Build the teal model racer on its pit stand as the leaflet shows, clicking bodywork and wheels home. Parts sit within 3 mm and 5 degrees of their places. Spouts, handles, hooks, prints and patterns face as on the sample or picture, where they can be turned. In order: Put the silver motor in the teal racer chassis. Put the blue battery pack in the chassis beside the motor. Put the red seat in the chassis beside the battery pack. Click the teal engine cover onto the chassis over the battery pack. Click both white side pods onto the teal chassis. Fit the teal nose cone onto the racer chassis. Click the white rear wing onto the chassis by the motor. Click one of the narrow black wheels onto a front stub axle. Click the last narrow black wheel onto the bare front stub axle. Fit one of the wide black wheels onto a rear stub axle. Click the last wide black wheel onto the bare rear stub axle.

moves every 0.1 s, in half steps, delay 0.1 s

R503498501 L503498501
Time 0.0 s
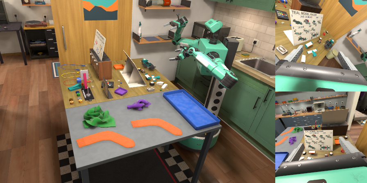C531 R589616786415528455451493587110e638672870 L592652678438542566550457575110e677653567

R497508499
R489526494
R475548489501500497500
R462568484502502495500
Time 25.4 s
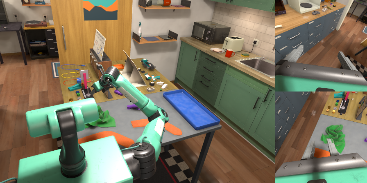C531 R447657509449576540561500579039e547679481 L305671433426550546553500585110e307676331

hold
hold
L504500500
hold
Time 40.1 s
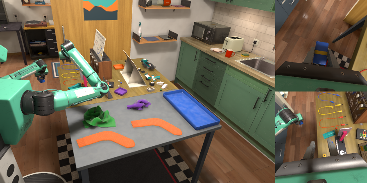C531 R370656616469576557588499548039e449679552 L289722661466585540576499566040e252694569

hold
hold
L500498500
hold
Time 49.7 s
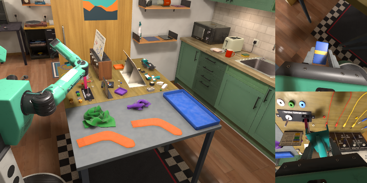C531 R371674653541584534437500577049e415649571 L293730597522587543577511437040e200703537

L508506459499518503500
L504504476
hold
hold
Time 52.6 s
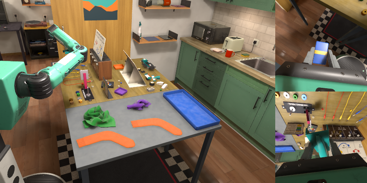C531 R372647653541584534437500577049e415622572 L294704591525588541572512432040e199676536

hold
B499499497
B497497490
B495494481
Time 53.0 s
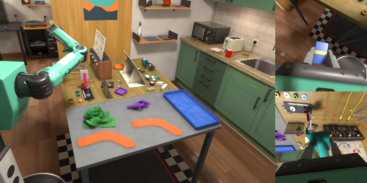C531 R374647652542584533438500578049e417622570 L296704591525588541571512431040e200676537

B493491472
R510504502499500503500 B491489465
B488487457
B486486450
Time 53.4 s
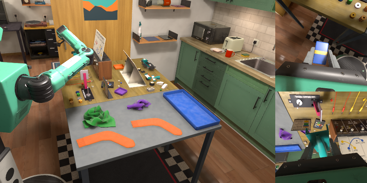C531 R396647645544585529445500583049e428622561 L312704590529588539565512425040e210676543

B484484443
B483482437
R503502501 B481480431
B480478427
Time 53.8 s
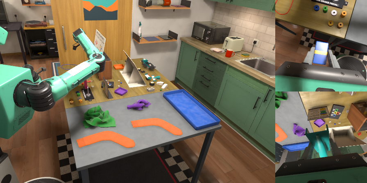C531 R434646622549585521460500592049e451622536 L343704584535588533551512415040e233676555

B479477423
B478476421
B477475418
B477475417
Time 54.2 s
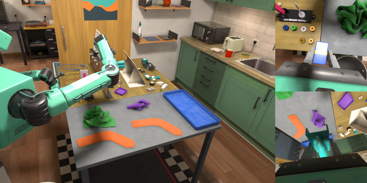C531 R485647577552585508485500599049e480622484 L387704564542588523526512404040e276676565

B477476417
B478476418
B478476419
B479477422
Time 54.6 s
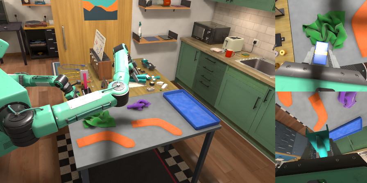C531 R516646531553585496507500600049e490622448 L417704539546588513505512401040e305676565

B480478426
B481479430
B482480435
B485482442
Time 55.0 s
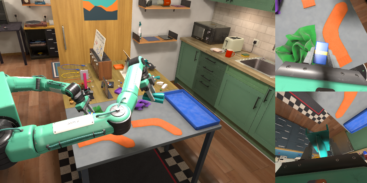C531 R539647473550585484531500595049e492622392 L445704504548588501481512403040e345676556

B488484449
B489487455
B490489462
B491491470
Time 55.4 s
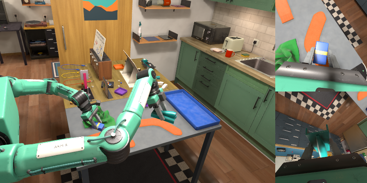C531 R545647439547585477544500590049e488621366 L456704483548588495468512406040e363675548

B494493479
B496496487
hold
B500497504
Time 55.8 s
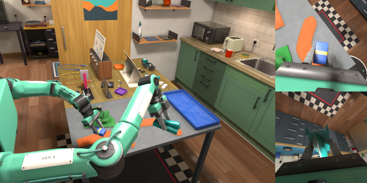C531 R546647427546585475548500588049e486621357 L459704475547588493464512408040e369675544

B501493512
B500489518
L499496494 B500484524
B500479531
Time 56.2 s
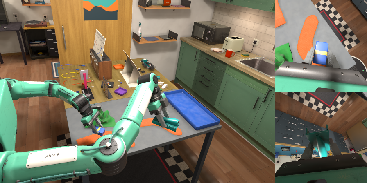C531 R546647433547585476544500590049e488621359 L457704477548588494467512406040e366675543

B501475538
B501472544
B502468549
B502465555
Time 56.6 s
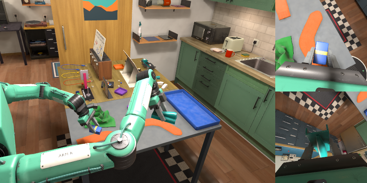C531 R545647446550585482533500594049e496621365 L452704479548588500479512403040e354675535

B502461560
B502458564
B503455570
B506452575
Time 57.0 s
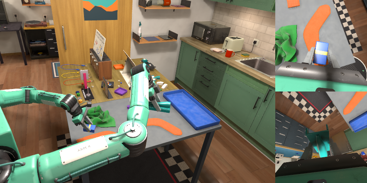C531 R537645468553585493513500599049e509621381 L439703482547587510499512401040e333675514

B507450578
B505447579
B503447580
B503447583
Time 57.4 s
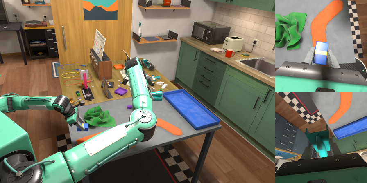C531 R530647493552585505489500599049e520622401 L431704483543588521523512403040e320676489

B503447585
B503446585
B503445585
B504445584
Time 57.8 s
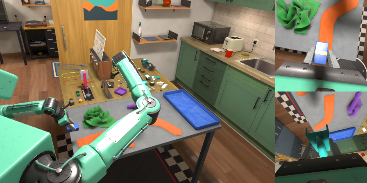C531 R511646513550585517467500594049e524622418 L417704481538588530544512411040e310676466

B504446584
B504447583
B504448580
B505448580
